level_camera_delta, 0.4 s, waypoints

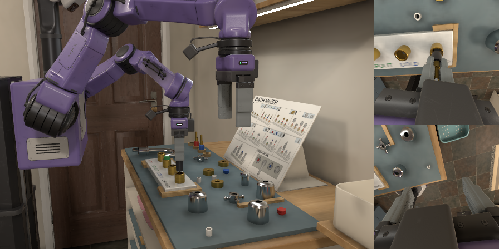R 94 104 673, 0 100 0, 22 0 -98, 94. L -26 274 998, 0 100 0, 4 0 -100, 13. Base. Camera 395, 0 17 98, 100 1 0

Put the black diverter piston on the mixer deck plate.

R500500500 L500504500500500500488 B500500500
